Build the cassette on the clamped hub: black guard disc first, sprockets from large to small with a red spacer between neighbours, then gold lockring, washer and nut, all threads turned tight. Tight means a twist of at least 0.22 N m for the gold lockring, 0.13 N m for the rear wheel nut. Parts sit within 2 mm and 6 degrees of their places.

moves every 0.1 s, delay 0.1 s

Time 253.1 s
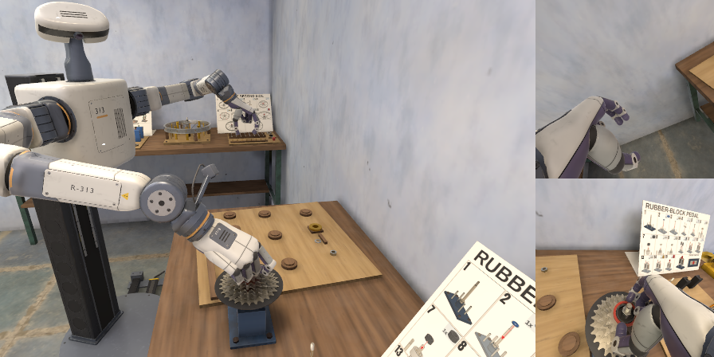C522 R490599378519592534589498454023t516521607i517573608m506544566r490542559l478541554e378537366 L478573569501600499405501469055t515488624i524418625m507418625r490460566l479461559e411539633

R500502500
hold
Rt501503499i500496499
R500500500
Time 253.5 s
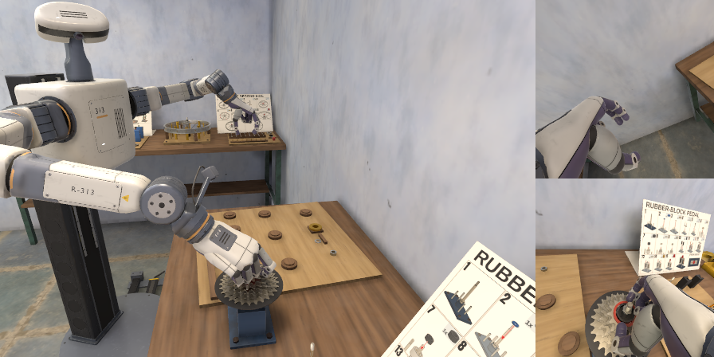C522 R490600378520592534589498454023t516521606i517573608m506544566r490542559l478541554e378538366 L478573569501600499405501469055t515488624i524418625m507418625r490460566l479461559e411539633

hold
hold
Rt500502500i500498500
Rt499500500i501500500
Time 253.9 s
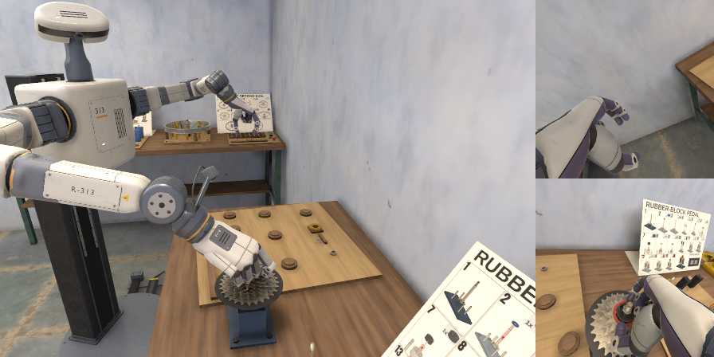C522 R490600378519592534589498454023t517521606i516573608m506544566r490542559l478541554e378538366 L478573569501600499405501469055t515488624i524418625m507418625r490460566l479461559e411539633

Rt500498500i500502500
Rt499496500i500505499
Rt499495501i499505500
hold
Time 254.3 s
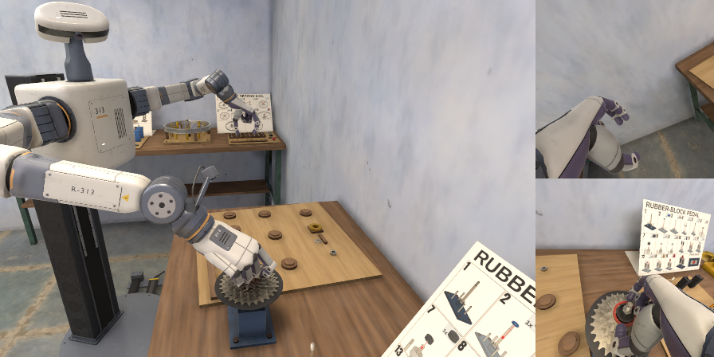C522 R490600378519592534589498454027t517518607i517576608m506544566r490542559l478541554e378538366 L478573569501600499405501469055t515488624i524418625m507418625r490460566l479461559e411539633

hold
Rt500498500
hold
R500499500t499499500
R500495500t499499500
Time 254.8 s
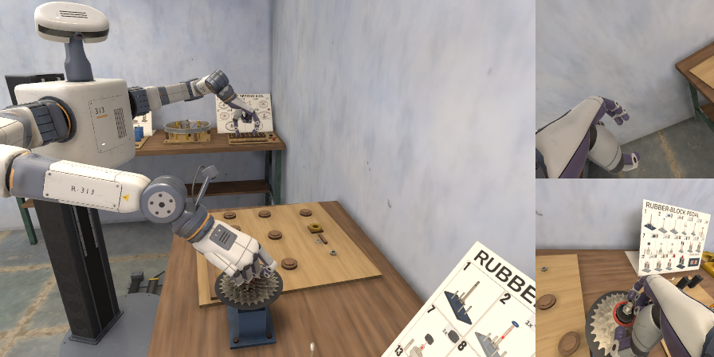C522 R490600378519592534589498454030t516515607i516578608m506544566r490542559l478541554e378538366 L478573569501600499405501469055t515488624i524418625m507418625r490460566l479461559e411539633

R500490500
R500483500t500500499m500500503r500500502l500500502
R500478500m500500505r500498503
R500475500t501501500m500500506r500498504
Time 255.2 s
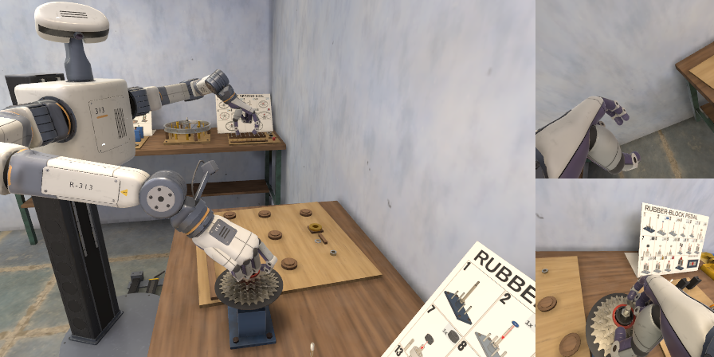C522 R490596378520592534589498454031t516515607i516578608m506544566r490542560l478541554e378537366 L478573569501600499405501469055t515488624i524418625m507418625r490460566l479461559e411539633

R500475500m500500505r500498503l500500502
R500481500r500500502
Rm500500502r500500502l500500502
hold
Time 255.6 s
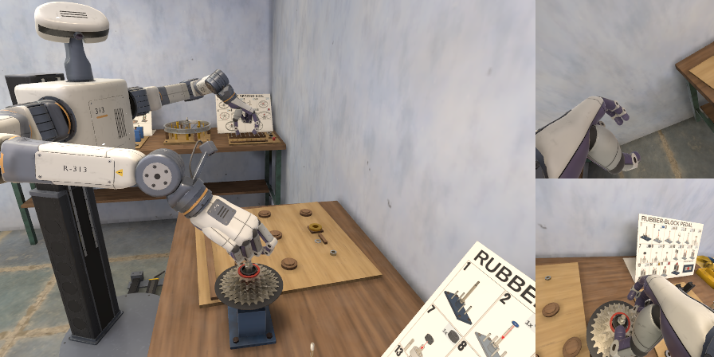C522 R490587378520592534589498454030t516516607i516578608m506543573r490539564l478541557e376534366 L478573569501600499405501469055t515488624i524418625m507418625r490460566l479461559e411539633

Rr500500502
Rr500501501l501498502
Rt499500500
Rt500499503i500503505m500500504l500499501
Rt502492512i501512514m499505522
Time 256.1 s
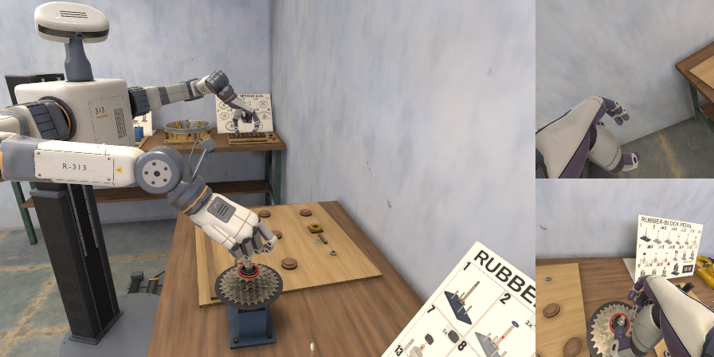C522 R490587378519592534589498454030t516516607i516578608m506543574r490540566l479539560e376534366 L478573569501600499405501469055t515488624i524418625m507418625r490460566l479461559e411539633

Rt501482516i502522516m499527543
Rt499476513i504523510m500552546
Rt499481505i505511504m501553529l501500500
Rt499489500i505505500m501534510
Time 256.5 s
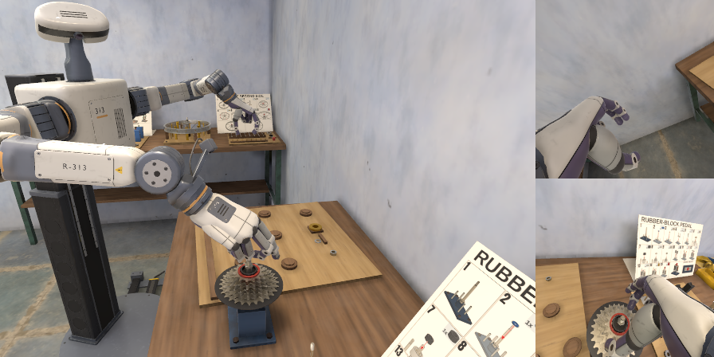C522 R490587378519592534589498454080t517495624i519604625m505578623r490540566l478539559e376534366 L478573569501600499405501469055t515488624i524418625m507418625r490460566l479461559e411539633

Rt499495499i504501500m501519500
hold
hold
R499498509497500502500t499505502i500494501m500494500e503492502
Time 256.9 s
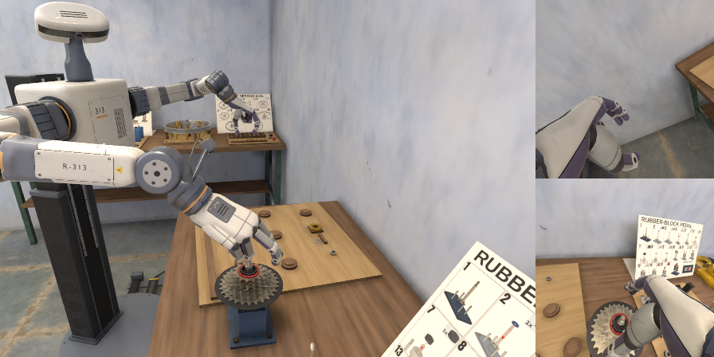C522 R490587378519592534589498454096t515488623i523605624m506605626r490540566l479539559e376534366 L478573569501600499405501469055t515488624i524418625m507418625r490460566l479461559e411539633

R497496520495501503500t500512501i500488501m500488500
R494493532493501504500i500487500
R492494540493502504500t500512501i500489500m500489500
R491497549493502504500t500507499i500489500m500488500
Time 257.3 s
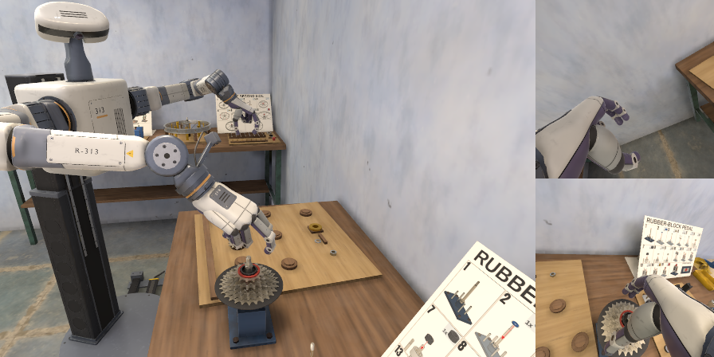C522 R488585387516595527588499453080t515499626i523592625m506595625r490540566l479539559e378531367 L478573569501600499405501469055t515488624i524418625m507418625r490460566l479461559e411539633

R490502553493502504500t500505499i500488500m500488500e518487510
R489509555493501505500t500508499i500489500m500488500e522488512
R489515553494501505500t500511500i500496500m500495500e525491514
R490523551494501504500t500510500i500496500m500495500e530496517
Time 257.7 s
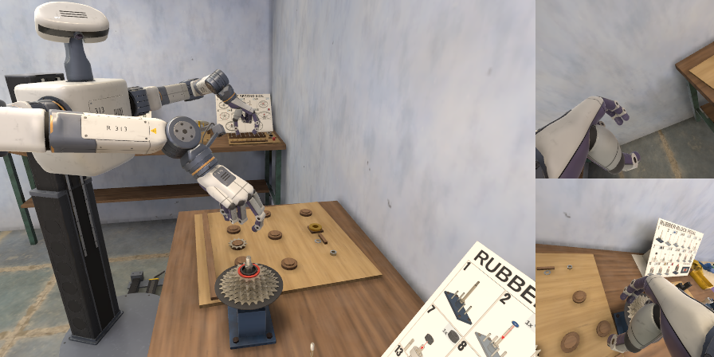C522 R485587407511598518587499451057t515508625i523579625m506580626r490540566l479539559e384526370 L478573569501600499405501469055t515488624i524418625m507418625r490460566l479461559e411539633

R490528548494501504500t500501500e533499520
R491531547493501504500t500502500i500495500m500495499r500500498l500500498e536503523
R491533545493502504500t500504500i500499500m500498500r499500500l500500501e538506527
R492535543494502504500i500498500m500498500l500500499e538508530
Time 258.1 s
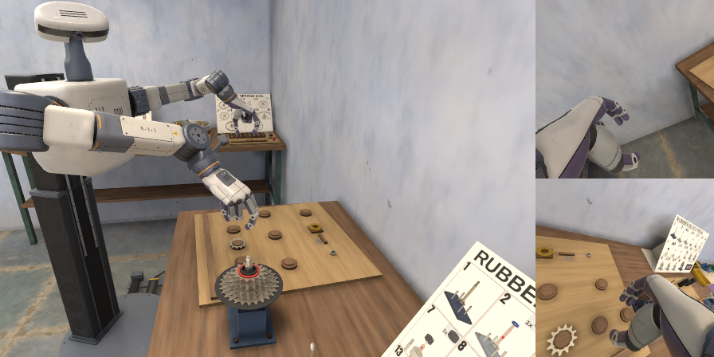C522 R481598426506599509586499450047t515513625i523575626m506576625r490540565l479539559e397526377 L478573569501600499405501469055t515488624i524418625m507418625r490460566l479461559e411539633

R492537541494501505500i500501500m500501500r500500501l500500501e538509534
R493535535493501505500e534511533
R495531529494501504500
R496526520496501502500
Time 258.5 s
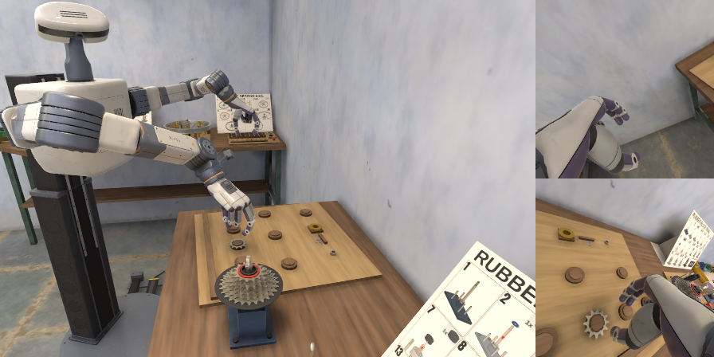C522 R478612441500600500585500448043t515518625i523576626m506576625r490540566l479539559e412529389 L478573569501600499405501469055t515488624i524418625m507418625r490460566l479461559e411539633

R497520513
R498511506
hold
hold
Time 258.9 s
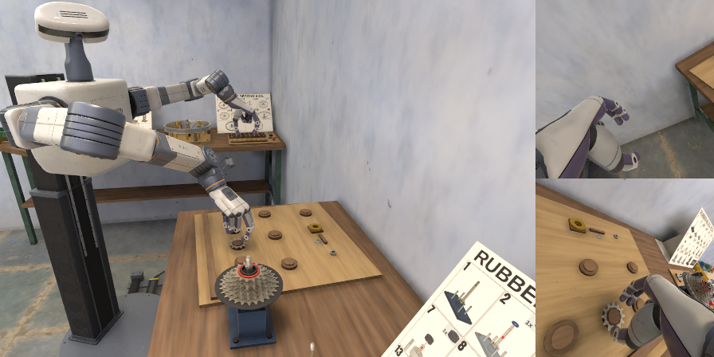C522 R478619446498600498585500447043t515518625i523576626m506576625r490540566l479539559e418534396 L478573569501600499405501469055t515488624i524418625m507418625r490460566l479461559e411539633

hold
R501509499
R501516499500501500500
R500517499
R500510500
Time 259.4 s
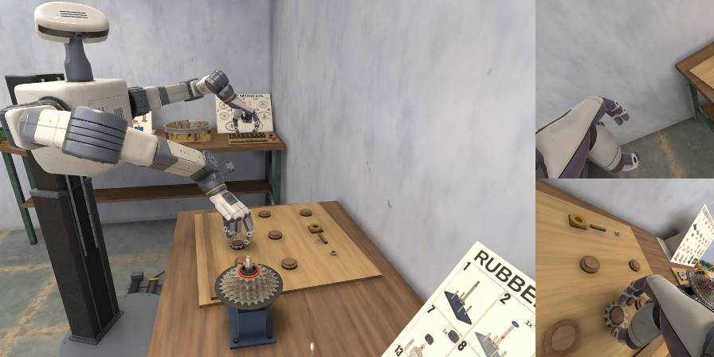C522 R478623446498600498585500447043t515518625i523576626m506576625r490540566l479539559e418536396 L478573569501600499405501469055t515488624i524418625m507418625r490460566l479461559e411539633

R500505500
hold
Rm500499500
Ri501500500
Rt499500500
Rt500505500i500495500m500495500
hold
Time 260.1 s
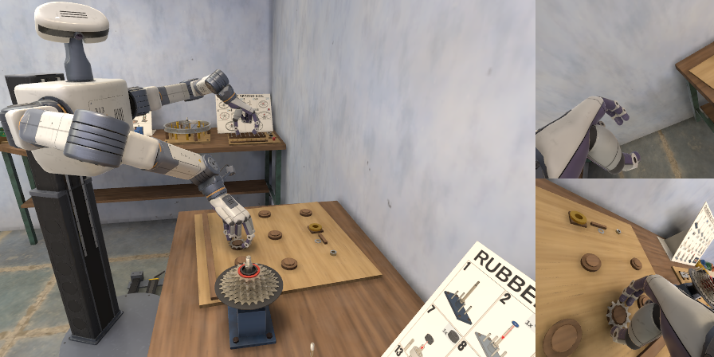C522 R478624446499600498585500447043t515518625i524576625m506576625r490540566l479539559e419538396 L478573569501600499405501469055t515488624i524418625m507418625r490460566l479461559e411539633

Rt500505500i500495500
Rt500502500i500499500m500499500
Rt500505499i500498499m500498499r500500499l500500499
Rt501510498i499496499m500496499r500500497l500500497
Rt501512497i499495499m500495498l501500497
Rr500500497
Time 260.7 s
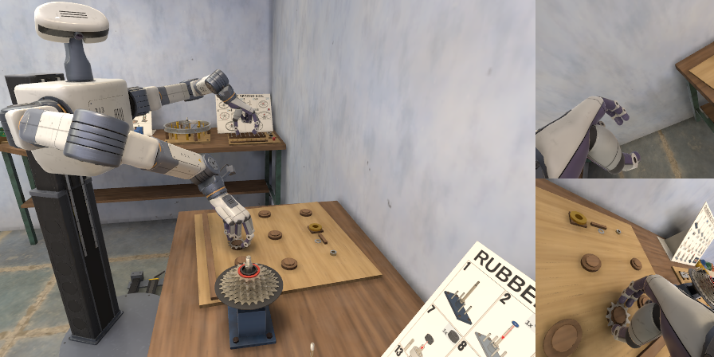C522 R478624446499600498585500447037t515521625i524571625m506574625r490540565l479539558e419538396 L478573569501600499405501469055t515488624i524418625m507418625r490460566l479461559e411539633

Rt501511498r500500497l501501498
Rl500500498
Rr500500497l500500498
R500501500r500500497l500500498
R500499500
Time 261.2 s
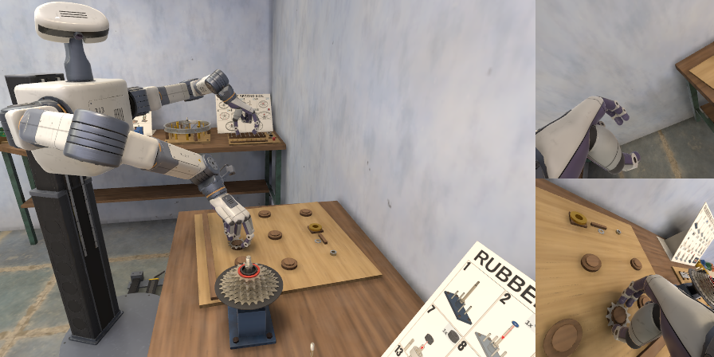C522 R478624446499600498585500447036t515521624i523571625m506574625r490540560l479540554e419538396 L478573569501600499405501469055t515488624i524418625m507418625r490460566l479461559e411539633

R500496499r500501497l500501498e499494499
R500490499e498490498
R500481500e498486499
R500481501r499501499l500501499
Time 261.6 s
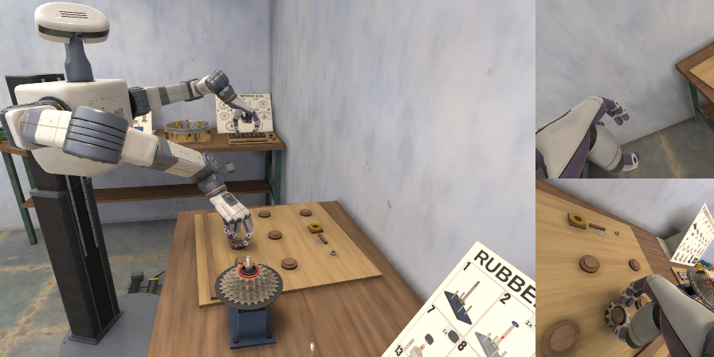C522 R478622445498600498585500447036t515522624i523571625m506574625r491541557l479541552e418536396 L478573569501600499405501469055t515488624i524418625m507418625r490460566l479461559e411539633

hold
R500498500
Rr500502499
hold
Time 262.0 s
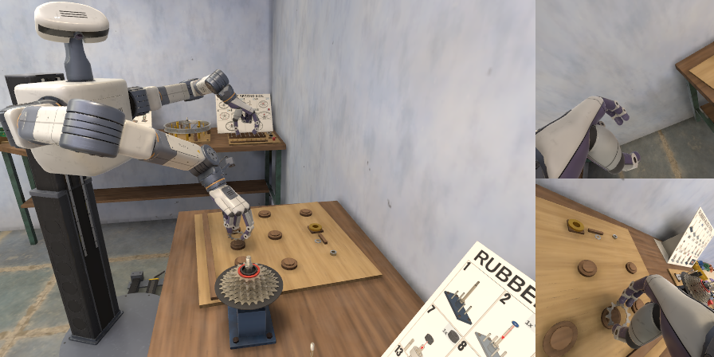C522 R478618446498600498585500447036t515522624i523571625m506574625r490542556l478541551e418533396 L478573569501600499405501469055t515488624i524418625m507418625r490460566l479461559e411539633

R500498498
R501492491
R504485482501501500500
R506478472
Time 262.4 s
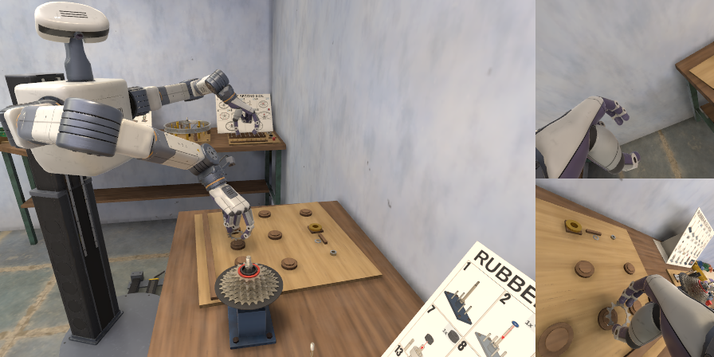C522 R478616443498600498585500447036t515522624i523571625m506574625r490543556l478542551e417533395 L478573569501600499405501469055t515488624i524418625m507418625r490460566l479461559e411539633

R507472465501501499500
R508467460500501499500e475482477
R509464457500502499500e474482478
R510463455e473484479
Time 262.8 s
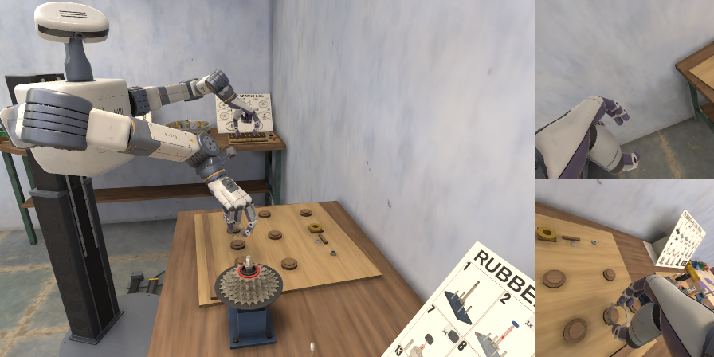C522 R481604429499600499584500445036t515522624i523571625m506574625r490543556l478542551e409528386 L478573569501600499405501469055t515488624i524418625m507418625r490460566l479461559e411539633

R510463454501502500500e473488480
R509463454e474488483
R509464454
R510468452500501499500
